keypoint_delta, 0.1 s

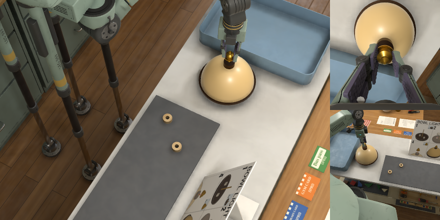R 159 1449 1084, 0 100 0, -98 0 18, 24. Camera 2452, -3 86 52, 100 4 0

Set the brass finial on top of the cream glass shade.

R500502500477500505524500497
